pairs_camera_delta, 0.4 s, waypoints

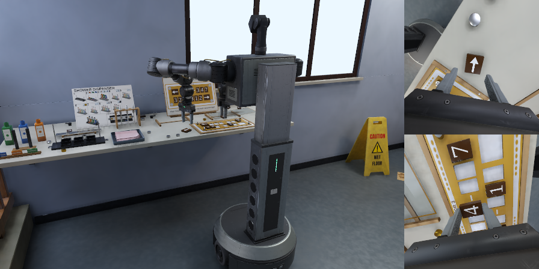R 158 -141 2098, 1 94 34, 38 31 -87, 47. L -100 -90 1943, 1 94 34, -76 -22 62, 63. Base. Camera 646, -1 -94 -34

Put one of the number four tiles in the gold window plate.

R: position x=-19 y=+27 z=-3 rotation rx=+0.0 ry=+0.4 rz=+0.7 grip=-10 | L: position x=-7 y=+9 z=+2 rotation rx=+0.0 ry=-2.7 rz=-0.8
